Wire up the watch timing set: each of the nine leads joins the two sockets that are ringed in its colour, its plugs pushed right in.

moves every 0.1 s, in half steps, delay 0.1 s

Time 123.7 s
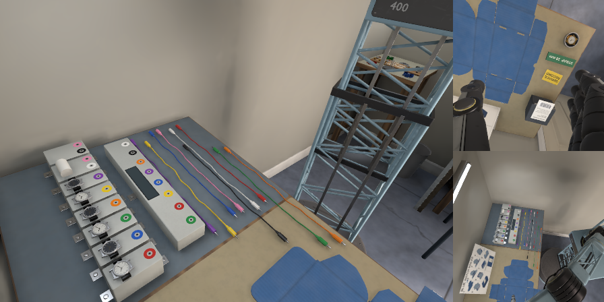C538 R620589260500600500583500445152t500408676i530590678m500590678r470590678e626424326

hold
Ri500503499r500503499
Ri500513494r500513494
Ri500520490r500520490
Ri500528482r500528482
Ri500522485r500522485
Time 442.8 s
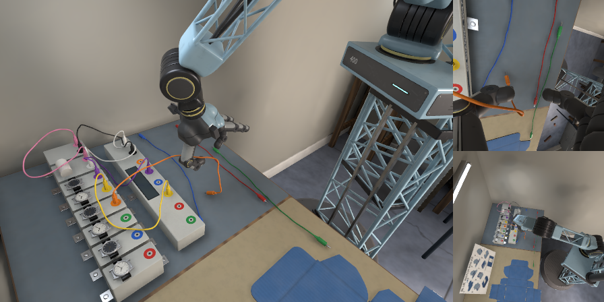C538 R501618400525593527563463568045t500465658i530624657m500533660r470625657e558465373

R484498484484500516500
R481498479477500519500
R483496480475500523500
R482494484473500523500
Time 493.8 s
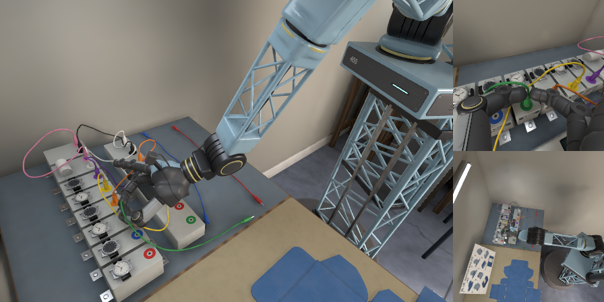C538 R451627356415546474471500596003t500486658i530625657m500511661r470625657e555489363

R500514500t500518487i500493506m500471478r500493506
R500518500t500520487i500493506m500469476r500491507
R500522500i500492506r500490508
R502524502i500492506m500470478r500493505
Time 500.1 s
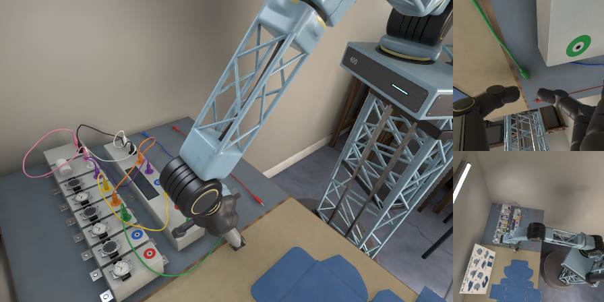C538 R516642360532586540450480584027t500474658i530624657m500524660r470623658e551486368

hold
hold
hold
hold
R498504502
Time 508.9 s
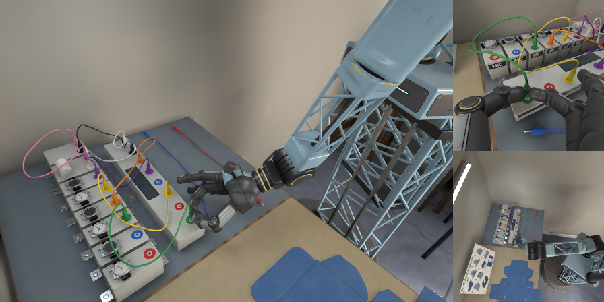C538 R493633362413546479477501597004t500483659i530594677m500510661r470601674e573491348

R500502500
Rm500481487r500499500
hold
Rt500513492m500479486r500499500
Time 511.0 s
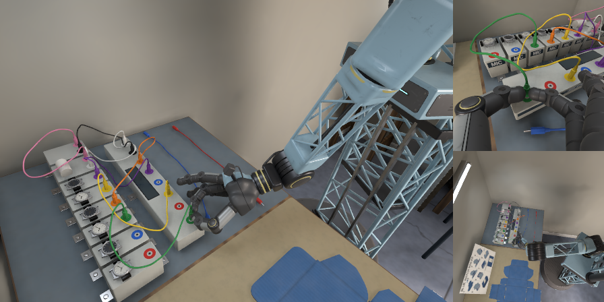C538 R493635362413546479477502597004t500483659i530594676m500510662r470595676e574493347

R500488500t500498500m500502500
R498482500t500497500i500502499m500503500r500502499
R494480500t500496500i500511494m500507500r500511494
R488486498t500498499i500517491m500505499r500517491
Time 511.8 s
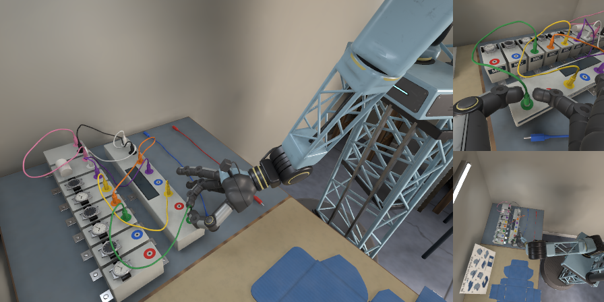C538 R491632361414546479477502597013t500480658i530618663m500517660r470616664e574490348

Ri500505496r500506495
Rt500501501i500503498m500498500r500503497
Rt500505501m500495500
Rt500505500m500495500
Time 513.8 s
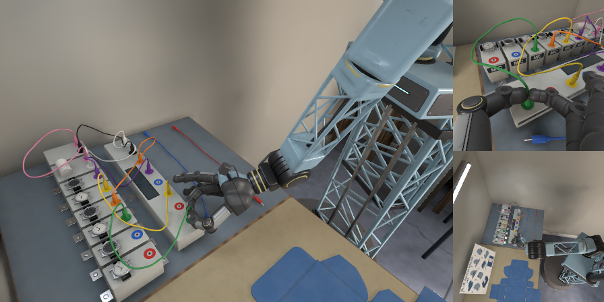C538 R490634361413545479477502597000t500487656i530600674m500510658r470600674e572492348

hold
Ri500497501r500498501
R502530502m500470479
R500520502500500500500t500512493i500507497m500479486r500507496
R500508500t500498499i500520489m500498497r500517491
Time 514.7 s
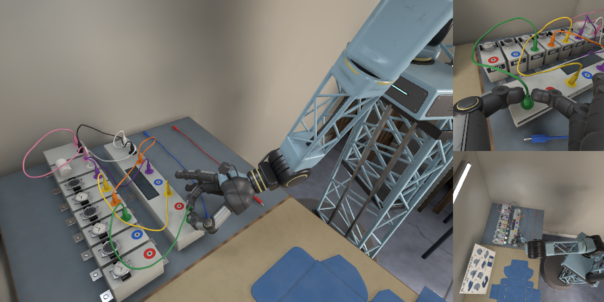C538 R490633361413546479478502597014t500480657i530615665m500517659r470615665e572491349

R530414509m500501500e534416513
R538398511t500501500i500502498e541398521
R540392513500502498500e547386529
R538392517500506496500e553384537
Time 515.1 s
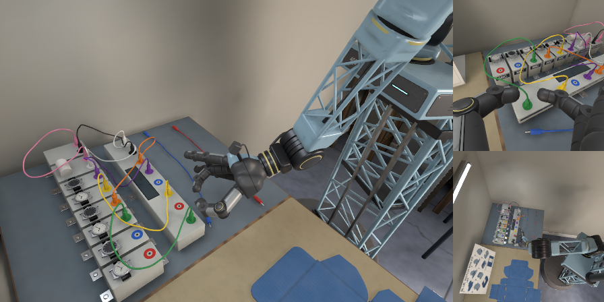C538 R496617362413545479477502597027t500474657i530624657m500524660r470624657e579474352

R523400535500512492500i500502498e571390534
R505406556498520486500e585400530
R480432579499526480500e547418541
R458460595499530478500e494438558
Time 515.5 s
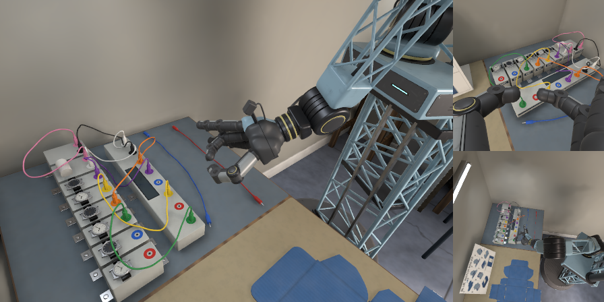C538 R501596369415551485485504599026t500475658i530622659m500524660r470625657e592451359

R437488604499532478500e460460559
R431502600499532478500e451476553
R433508598499534478500e447488545
R431508598499534478500e449496539
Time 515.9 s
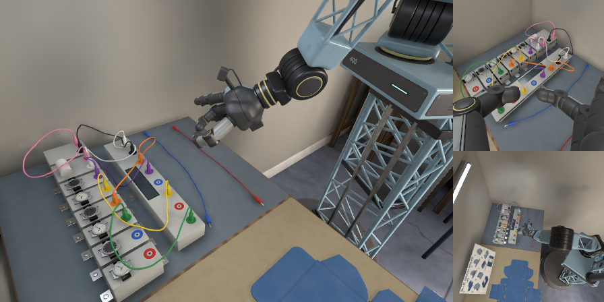C538 R490592390422563502508506599026t500475658i530622659m500524660r470625657e587442371

R429508600499536478500e453506529
R431510600499536478500e454518517
R431510598499538478500
R431510598499538480500
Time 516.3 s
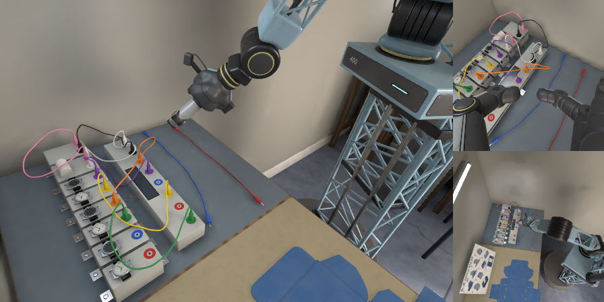C538 R476594411436574519534505594026t500475658i530622659m500524660r470625657e576443377

R431510598498538482500
R431510600498538482500
R431516598498538484500
R433528596498536486500
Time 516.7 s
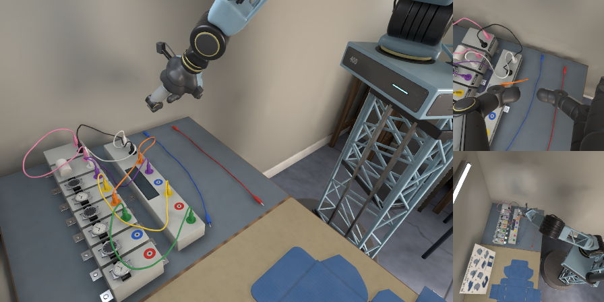C538 R462596432454583533559500581026t500475658i530622659m500524660r470625657e565454376

R438546590498534488500
R442564583498534488500e416610518
R450584567500532490500e421616520
R459596553500528492500e429620522
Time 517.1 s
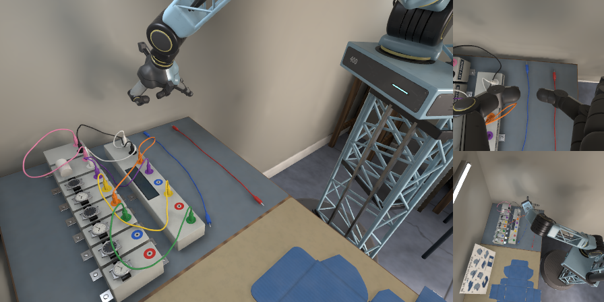C538 R450605451473587541577494563026t500475658i530622659m500524660r470625657e549474377

R467608539500518496500
R471612531
R477606527
R481594524498500502500
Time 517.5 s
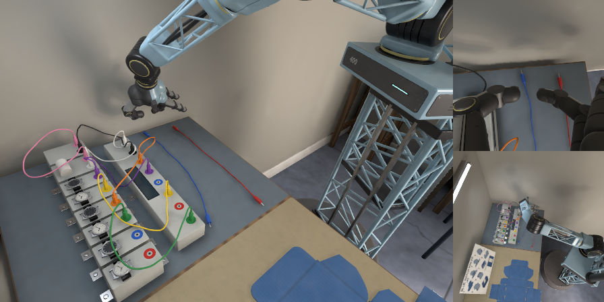C538 R442627460483588545585490551026t500475658i530622659m500524660r470625657e536499382

R486570518
R490546512
R494520504
R500506502
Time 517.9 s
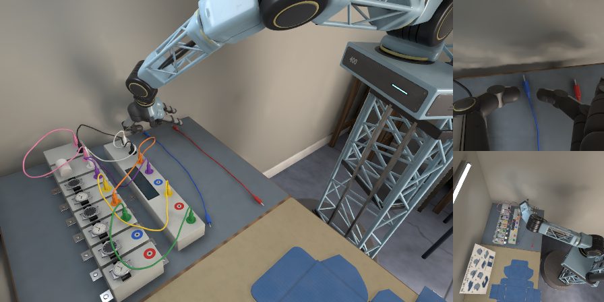C538 R439643464483588544585491551026t500475658i530622659m500524660r470625657e530511387

hold
hold
R500500500
R500504500
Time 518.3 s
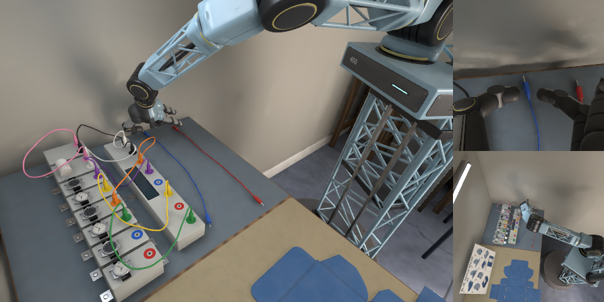C538 R439643465482588544585491551026t500475658i530622659m500524660r470625657e530511388

R500508500
R498512502502502500500
R498512502
R500512502500502500500
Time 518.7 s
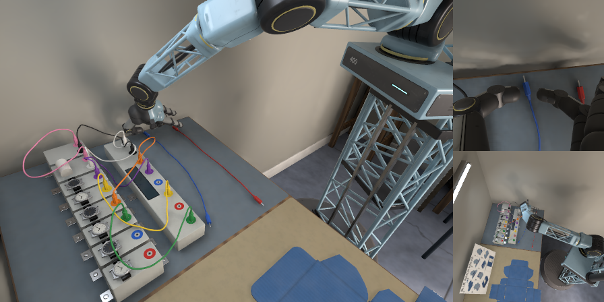C538 R439645465483588544586491551026t500475658i530622659m500524660r470625657e530513388

R500512502
R500512502
R500512500
R500510500
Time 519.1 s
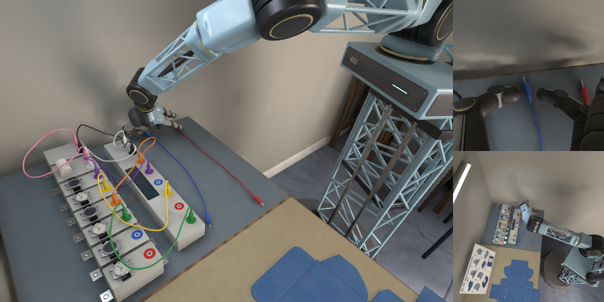C538 R438648465483588545586491550026t500475658i530622659m500524660r470625657e529516388

R500510500
R500510500
R500510500
R500508500
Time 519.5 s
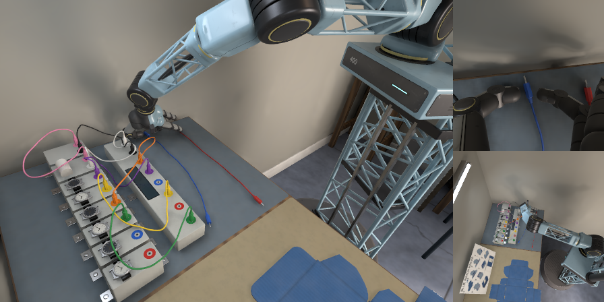C538 R438650465483588544586491550026t500475658i530622659m500524660r470625657e529517388

hold
R500500500
hold
Rt500499501
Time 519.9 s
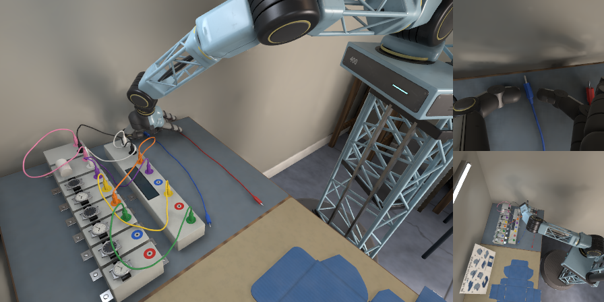C538 R438650465483588544586491550025t500475657i530622659m500524660r470625656e529518389

hold
hold
hold
hold
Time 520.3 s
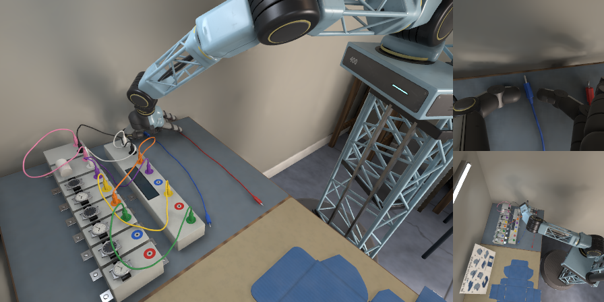C538 R438650465483588544586491550025t500475658i530622659m500524660r470625657e529518389

Rt500504500m500496500
R500502500t500505500m500495500
hold
R502502502t500503500m500495500
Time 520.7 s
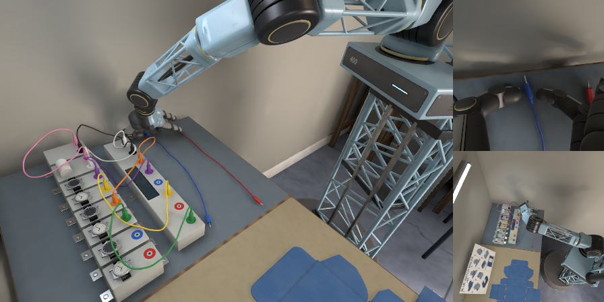C538 R438650465483588544586491550020t500477658i530622659m500521660r470625656e529518389

Rt500503500m500495500
Rm500495500
Rt500503500m500495500
Rt500503500m500495500
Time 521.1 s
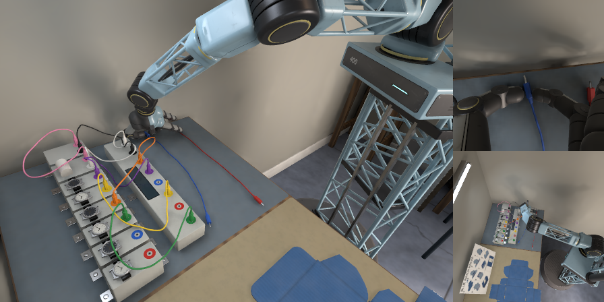C538 R438650465483588544586491550011t500481658i530622659m500515660r470625656e529518389

Rt500504500m500495500
Rt500504500m500500501
Rt500501499i500502498m500497498r500499501
Rt500503498i500499501m500493496r500494505
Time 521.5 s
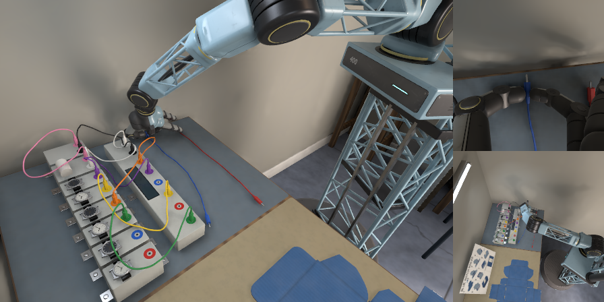C538 R438650465483588544586491550005t500483658i530622659m500512661r470625657e529518389

Rt500503498i500496504m500492496r500493506
Rt500504498i500493505r500493506
R498502500t500505497i500492506m500492496r500492506
R498502500500500502500i500492506m500491495
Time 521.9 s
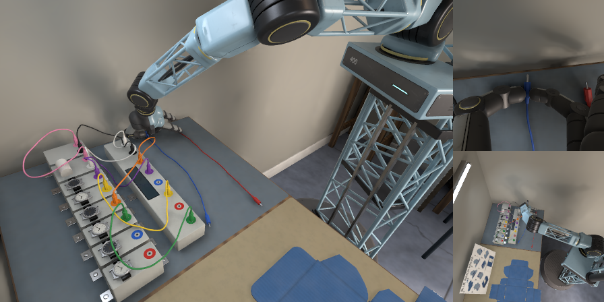C538 R439650465483588545586491550005t500483658i530617663m500511660r470622659e529518389

R498504500i500492505r500492506
Ri500492505
Ri500493504r500492506
Ri500492504
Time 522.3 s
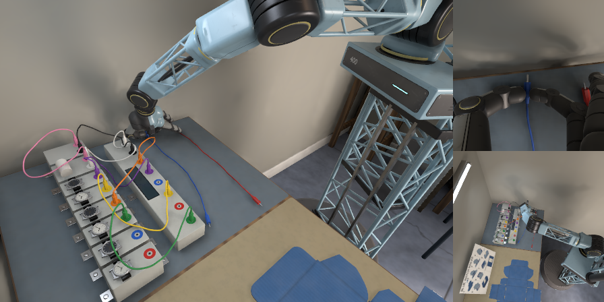C538 R439650465484588545586490550005t500483658i530607670m500511660r470621660e529518388

hold
Ri500493503
Rt500506497i500494503m500490495
R500498500t500509495i500501500m500485491
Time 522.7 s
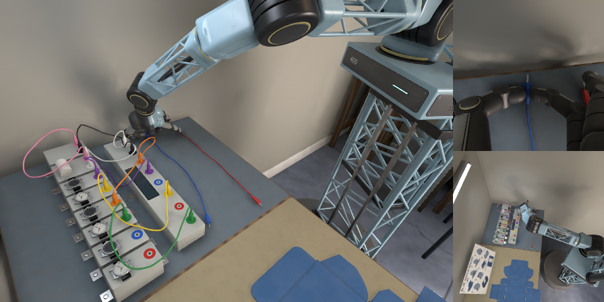C538 R439650465484588545586490550005t500483658i530600674m500511660r470620660e529518388

R500488500t500510495i500506497m500484491
R504472494i500508496m500483490r500492506
R508458486t500511494i500507496r500493505
R519436476t500512493i500504498m500482489r500493505
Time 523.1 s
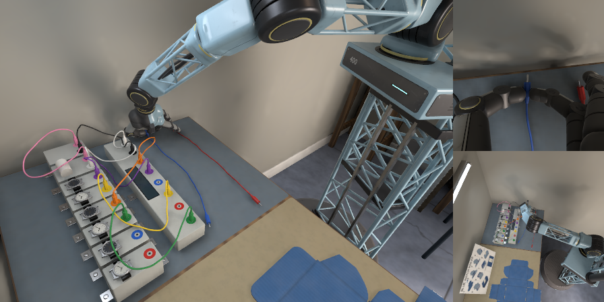C538 R439648465483588545586491550004t500483658i530602673m500511660r470614665e529516388

R527412469i500498501r500492505
R535396467t500511494i500494503m500483490r500492505
R541392469t500513492m500480487r500492505
R551398481500502496500t500514492i500494503m500479487r500492504
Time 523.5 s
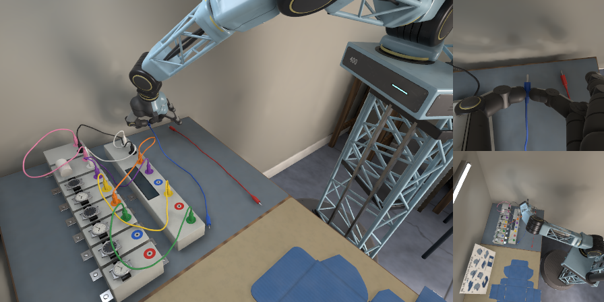C538 R444631459482588544586492550004t500483658i530603672m500511660r470606671e536500381

R562402494498504492500t500514491i500497501m500478486
R574414510494506488500t500515491i500499500m500477485r500498501
R581424524490508482500i500502499r500502499
R589436538487510478500t500516490i500504498m500476484r500503498
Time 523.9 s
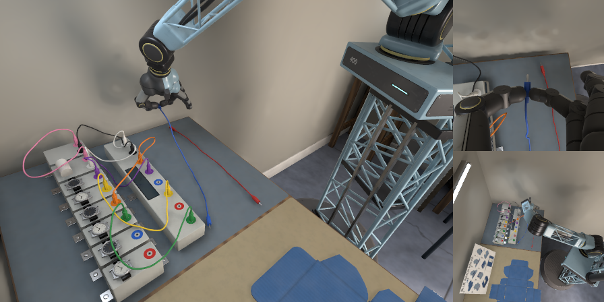C538 R457611457486589543587490549004t500483659i530598674m500511661r470598674e545481378

R591446548485512476500m500475483r500503499
R593452552483512476500m500475482r500502499
R595454554481512473500t500517489m500474482
R595454556479510473500
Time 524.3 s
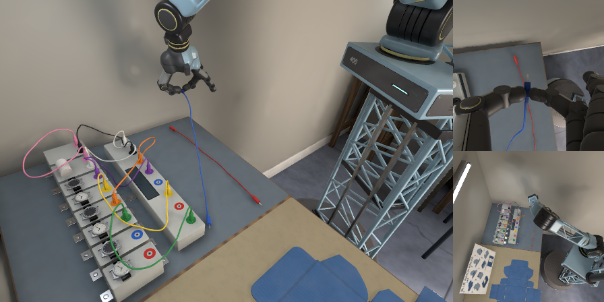C538 R476600465502594533588482544004t500484659i530601673m500511661r470602673e548463388

R595456557475510475500t500518488i500500501m500473480r500499500
R595456555473510475500
R595456555473510475500i500498501m500472479r500498501
R593458538471510477500t500519487
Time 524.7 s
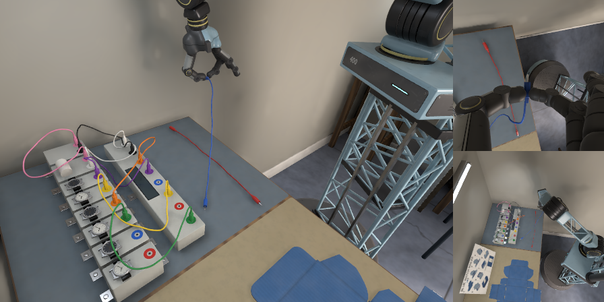C538 R496590475520597516587475542004t500484659i530602673m500511661r470601673e548449404

R590462514469510479500m500471478r500498501
R551480473466510481500t500520486i500498501m500470477r500498501
R498506430466510481500
R456526405466510481500i500497501m500469476r500498501
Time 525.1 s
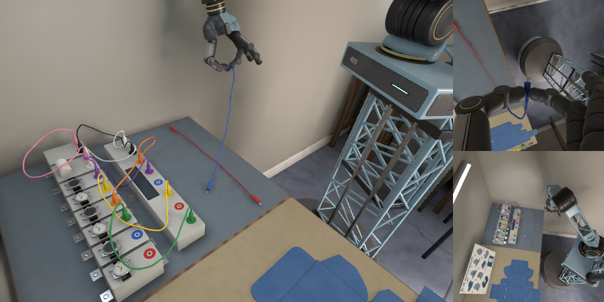C538 R513583477533594494587473542004t500484659i530600674m500511661r470599674e549441419

R443532400464510485500
R442532404462512489500t500521485i500498501m500468475r500498501
R442532406462512491500
R441534404462512495500t500522485i500498501m500468474r500497501
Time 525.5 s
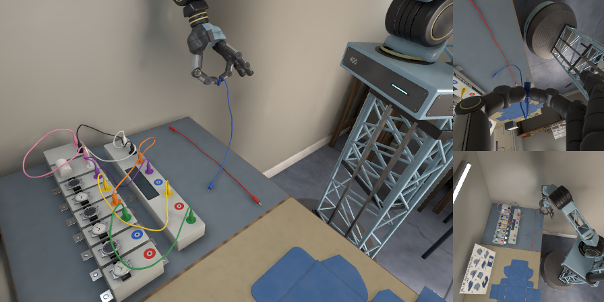C538 R503589457541586470587474543004t500484659i530597675m500511661r470598675e540450424

R442534404462512497500
R444534405462514499500
R445534404464514501500
R443534402466514503500e465556521
